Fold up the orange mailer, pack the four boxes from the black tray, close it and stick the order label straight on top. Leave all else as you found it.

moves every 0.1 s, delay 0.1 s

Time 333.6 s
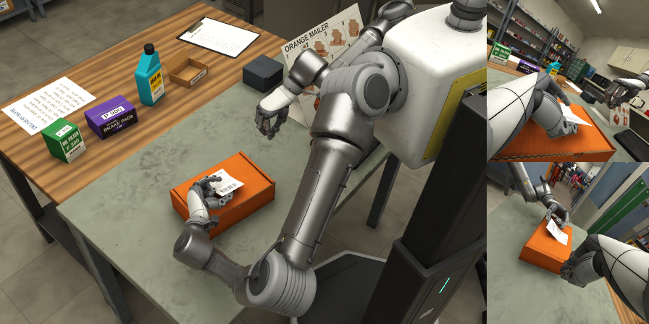C547 R519733500492600496411491455000t518547633i524556636m506553634r489555632e617675565 L484743457565530570566524429023t514479633i517426635m507453580r489456571e517689353

Ri500498499 L502495499t500498501
Rm500501500 L505495495t500498500
L509497489t500498500
Rt500502500 L511497485
L511497485
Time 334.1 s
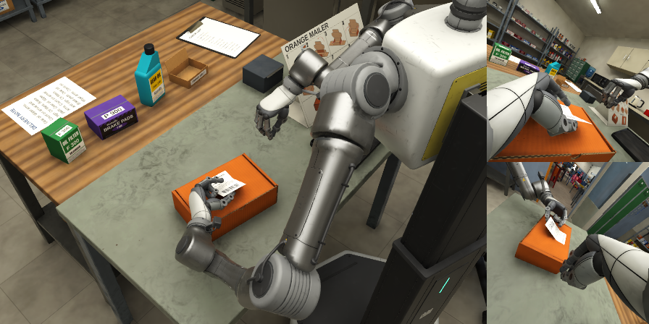C547 R519733500492600496411491455000t518545633i525556635m506554635r489555632e617675565 L486741454565530570566524429019t514475634i517426635m507453580r489456571e519688351

L511498485e510497493
L509497484
L497489478
R500499498 L482480471500501501500
R489500491499498501500 L473477468498502504500
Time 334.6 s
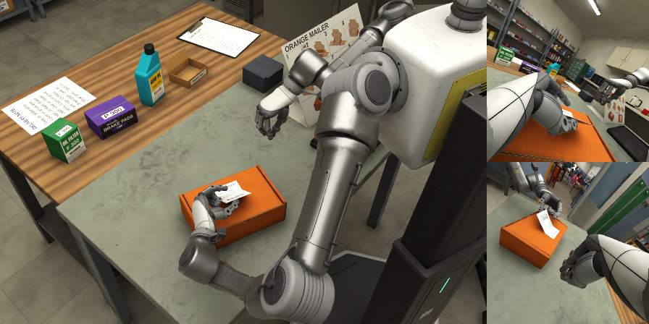C547 R519733500492600496411491455000t518545634i525556635m506555635r489555631e617675565 L488738444565530570566524429019t514475634i517426635m507453580r489456571e523683346

R476502483499496502500 L471478470496504508500t500498500
R470502478499496503500 L472480475494505511500
R469502477498496504500 L475483479493505513500
R470502478498496504500 L478484482493505514500t500499500
R471502478498496504500 L479484484493505514500e487478499
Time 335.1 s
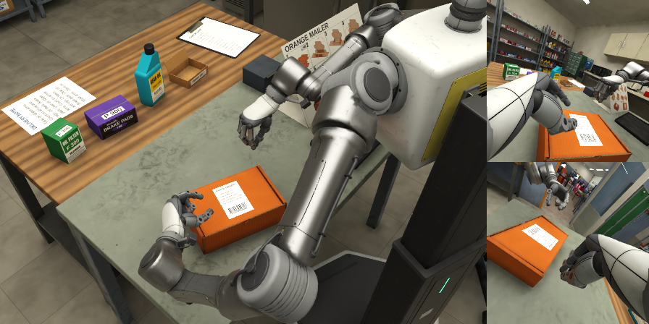C547 R504734490489599493415487449000t518545634i525556635m506555635r489555631e605676558 L472728429562549561555528421017t515473634i517426635m507453580r489456571e514666341

R471502478498496504500 L479485484493505514500e487479500
R470502478499496504500 L478486483492505514500e488478500
R470503477499497503500e468488477 L478486483492506514500e488478501
R470504477499498503500e467484475 L479486484493506514500e488478502
R471507478499498502500 L480486484493505514500e489478502
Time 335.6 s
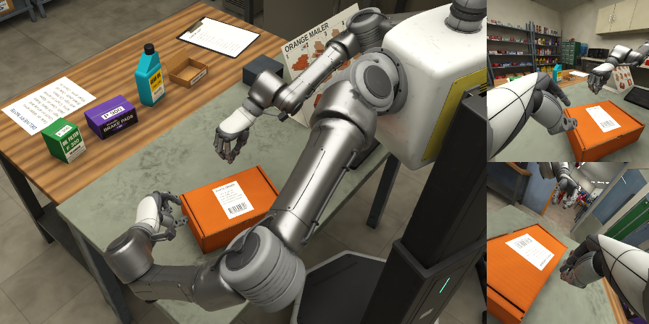C547 R487736478485598489420481443000t518545634i525556635m506555635r489555631e589674546 L459721419551573546539528412017t515473634i517426635m507453580r489456571e508653340

R474509479i500497499 L481487484493505514500e494485501
R484506486 L488491490495503509500e497496501
Ri499497499
L502498500
R502499500
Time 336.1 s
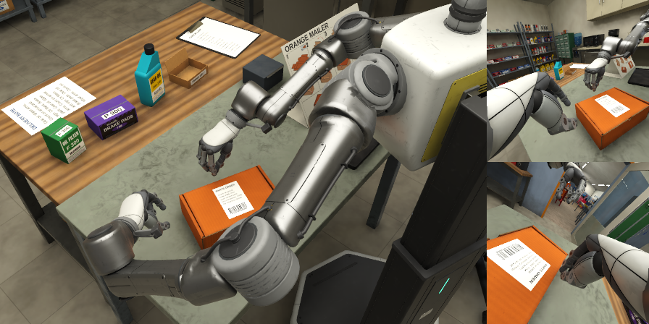C547 R478740470484598488421480443000t518545634i525556635m506555635r489555631e579670534 L451718413541584537530526408017t515473634i517426635m507453580r489456571e506646340

R501499499500500501500
R501499499
R505500496500501500500
R512502489500503501500
R517503484500504501500
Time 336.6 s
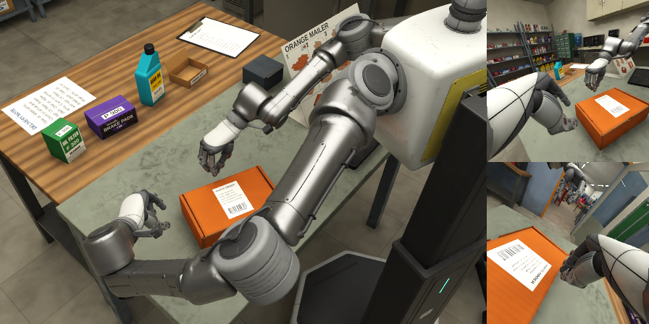C547 R479740469483598488420479443000t518545634i525556635m506555635r489555631e580672534 L451718413541583537530526408017t515473634i517426635m507453580r489456571e506647340

R519503482499504501500
R517506483499504501500
R514510486500504501500
R510513490
R506514495
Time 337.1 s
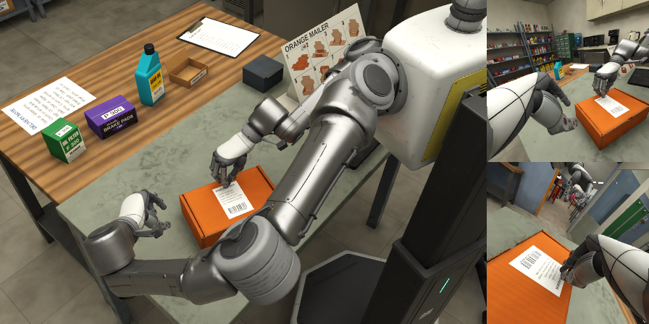C547 R487744461480597489417477450000t518545634i525556635m506555635r489555631e588688531 L452718414541583537530526408017t515473634i517426635m507453580r489456571e506647340

R503511498
Rt501507497i499494498m500498499
R501503500t504522490i497485494m500493497
R500495499t508534480i494476488m499489494
R504491491t508536477i493476487m499489494
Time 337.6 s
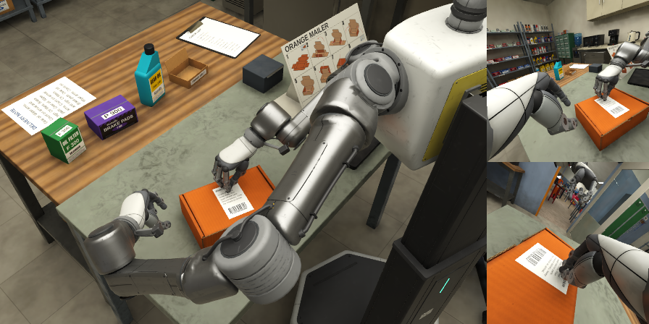C547 R488746461480597489417477450000t518549632i527555636m507553634r489555631e589690530 L452718414541584537530526408017t515473634i517426635m507453580r489456571e506647341

R513493476t506529483i494480490m499492496
R516498472t504519489i496484492m499498499
R510503484t502511494i498487495m499501501
R503506496t501502497i497494498m500504502
R500508501t499492502i496501501m501506503
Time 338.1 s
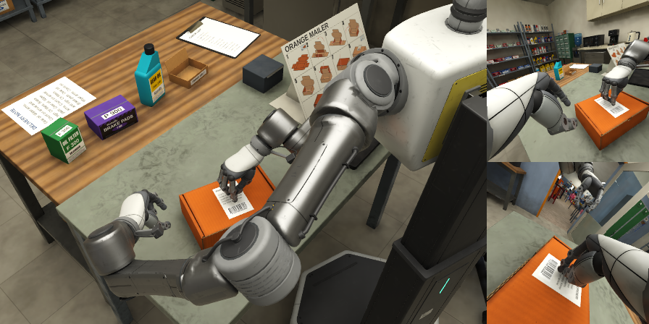C547 R492746452480597489417477450000t519553630i529555635m506549632r489555631e591695526 L452718413541583537530526408017t515473634i517426635m507453580r489456571e506646340

R501506500t498491502i498500501
R502503499
R502499500
R502492500t500501500i499496499m500503502
R505489492t504518492i496487494m500498499
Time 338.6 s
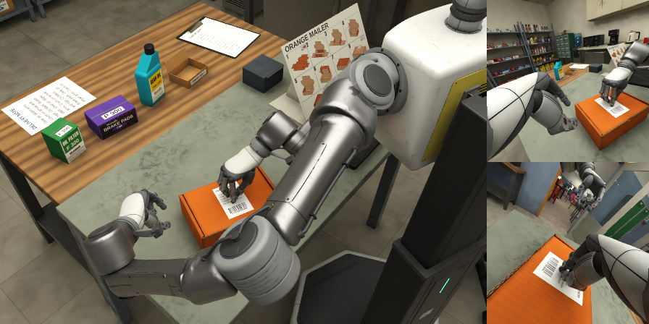C547 R492747452480597489417477450000t518546631i527556636m506552634r489555631e591695526 L452718414541583537530526408017t515473634i517426635m507453580r489456571e506647340

R512492477t507533481i494479488m499492495e499504490
R515498473t508535479i493477487m499491494e500508486
R510504483t507531481
R504507495i494472486m501497499
R501507500t506528482m501500500
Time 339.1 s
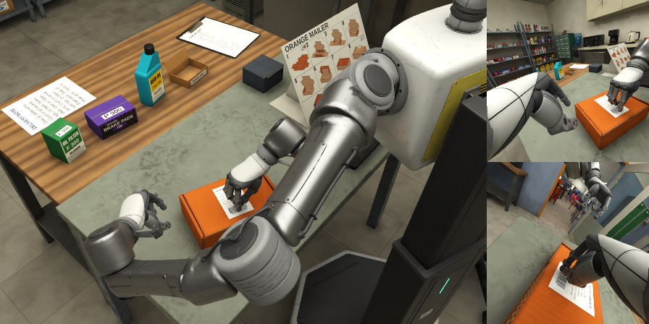C547 R496746443480597489417477450000t520555629i526559637m505544628r489555631e592698522 L452718413541583537530526408017t515473634i517426635m507453580r489456571e506647340

R501506501t506526484i494473487
R501503500t504519488i495478490m500502501
Rt502511493i497483493m500504503
Rt501503497i498488496m500506504
Rt499495500i498493498m500508504
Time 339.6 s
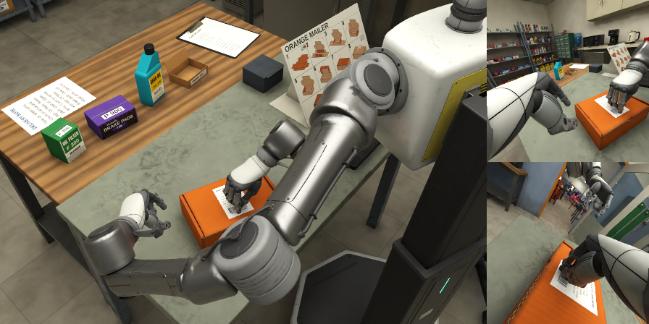C547 R496747443480597489417477450000t520555629i528558636m506546630r489555631e592699521 L452718414541584537530526408017t515473634i517426635m507453580r489456571e506647340

Rt498490502i498499500m500508504
Rt498492502
R501498501
R501492501
R499489504i499498500m501502501
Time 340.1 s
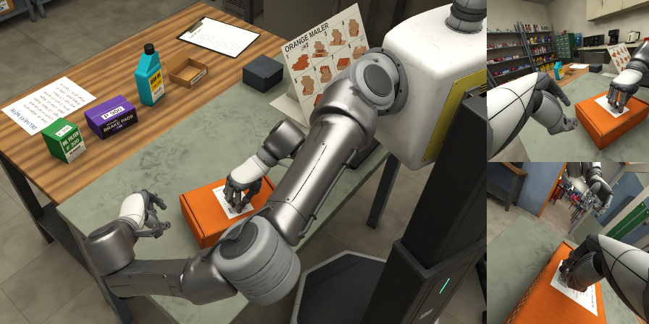C547 R496747443480597489417477450000t518545631i527557636m506554634r489555631e592699521 L452718414541583537530526408017t515473634i517426635m507453580r489456571e506647340

R495492512t503513495i497490496m500497498
R494499514t498491502i499500500m500500501
R498505507t498492502i500502501
R501508502
R502508499t499497501
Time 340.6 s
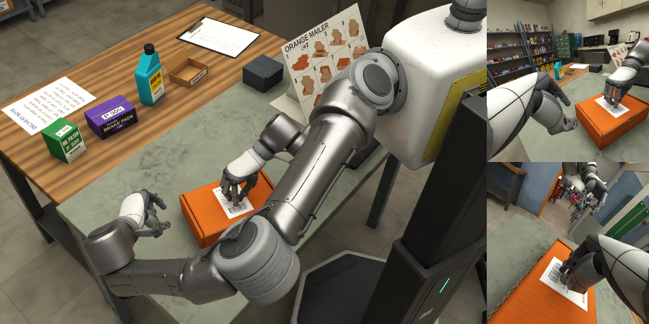C547 R494746448481597489417477450001t517539632i526557636m506554635r489555631e591696524 L451718414541583537530526408017t515473634i517426635m507453580r489456571e506646340

R502508499i500499500
R501508499
R500504499t499497502
R500496499t499493502i499499499
R496491506t502510496i497490495m500495497
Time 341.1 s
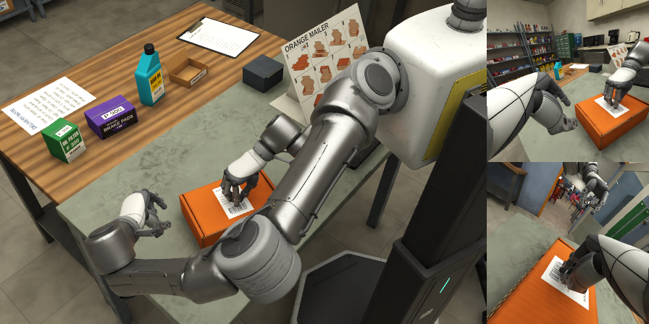C547 R494746448481597489417478450000t517540632i525555636m506554635r489555631e591696524 L452718414541583537530526408017t515473634i517426635m507453580r489456571e506647341

R490493522t506528487i495482491m500490495
R489498528t505539480i495481488m499489493
R494504517t499494503i501505501m500505502
R500507503t499494504
R502508498t499497503
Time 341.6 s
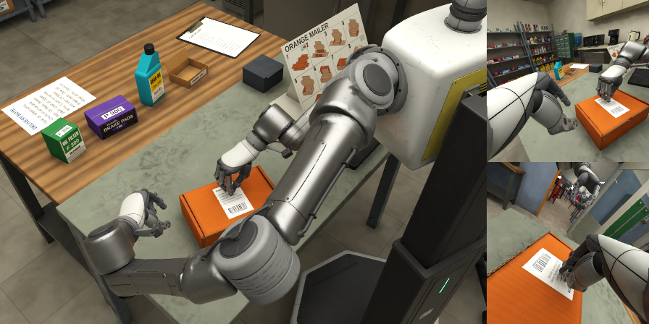C547 R489746457481597489417477450000t517543632i525554635m507552634r489555631e590692528 L452718414541584537530526408017t515473634i517426635m507453580r489456571e506646340

R502509499t500501502
Rt500501501
R500505498t500501501
R499498498t500506498i498493498m500497499e497497500
R496493505t502523489i496483493m499492496e495491505
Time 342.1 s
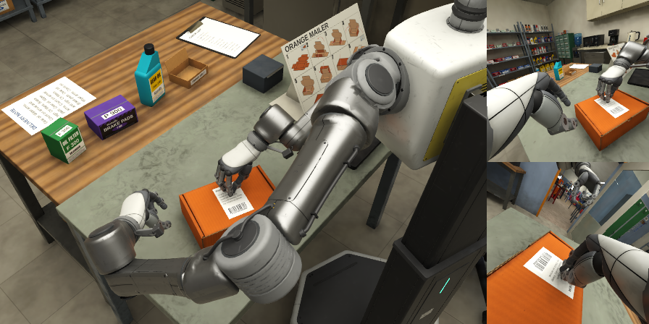C547 R490746457481597489417478450000t518546634i526557636m506555635r489555631e590693528 L452718414541584537530526408017t515473634i517426635m507453580r489456571e506647341

R490493520t504532483i495479490m499490495
R490497525t502522489i495485493m500493496
R496503515t502511495i496490496m500498499
R501508504t500501499i498494498m500502501
R502509499t499495501i498498499m500504502
